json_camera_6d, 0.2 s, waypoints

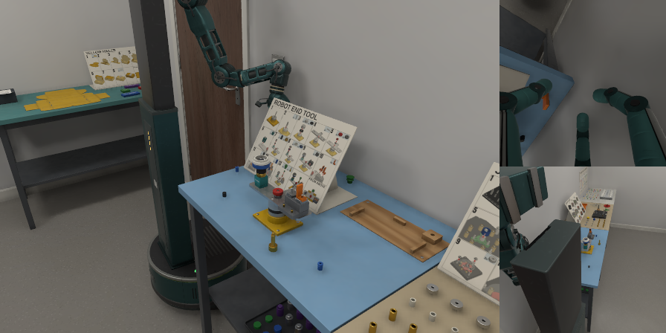R 158 -180 1652, 35 75 57, 72 -60 34, 55, tips 0 -56 152, 22 13 153, -22 13 152. Base. Camera 1529, -2 -90 -44
{"arm": {"position": [0.158, -0.180, 1.652], "rotation": [-0.596, -0.287, 0.750, 0.722, -0.601, 0.344], "gripper": 0.055, "thumb": [0.000, -0.056, 0.152], "index": [0.022, 0.013, 0.153], "middle": [-0.022, 0.013, 0.152]}, "base": [0.000, 0.000, 0.000]}

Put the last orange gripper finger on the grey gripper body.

{"arm": {"position": [0.190, -0.126, 1.606], "rotation": [-0.532, -0.363, 0.765, 0.787, -0.545, 0.289], "gripper": 0.055, "thumb": [0.000, -0.055, 0.152], "index": [0.022, 0.013, 0.153], "middle": [-0.023, 0.013, 0.152]}, "base": [0.000, 0.000, 0.001]}
